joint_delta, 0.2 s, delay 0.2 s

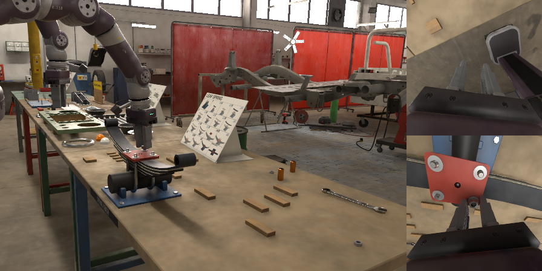R joints -22 57 18 63 0 35 0, 547 13 154, 10 5 -99, -38 92 0, 26. L joints 21 1 43 107 -1 29 126, 338 296 265, -1 0 -100, -55 -84 0, 32. Torso joints 858. Base. Camera 120 -1068 425, 51 84 -20, 86 -52 2

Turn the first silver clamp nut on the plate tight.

R500555459438499607365500 L500500500500500500499500 B500500500
